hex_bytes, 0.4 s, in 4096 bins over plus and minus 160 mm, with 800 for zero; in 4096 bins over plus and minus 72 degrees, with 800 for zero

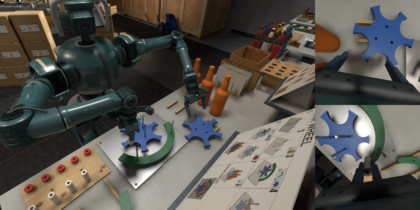R -95 565 449, 0 100 0, 43 0 -90, 20. L 257 661 720, 29 91 -30, -82 7 -56, 110. Base. Camera 724, 2 65 76, 100 -3 0

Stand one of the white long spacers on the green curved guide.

C5B7AB6A48027FC7D9FFF800800800800800800000800800800
